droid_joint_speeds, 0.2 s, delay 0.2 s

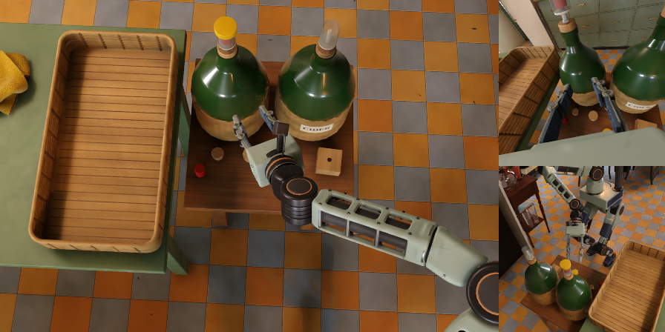R joints 25 67 78 112 48 -42 81, 616 353 270, 67 49 -56, 60 -80 1, 48. Torso joints 271. Camera 169 233 1432, 28 8 -96, 27 -96 0

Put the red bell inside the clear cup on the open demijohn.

[-0.17, 0.44, -0.20, 0.00, -0.64, 0.07, 0.08, 0.65, 0.000]
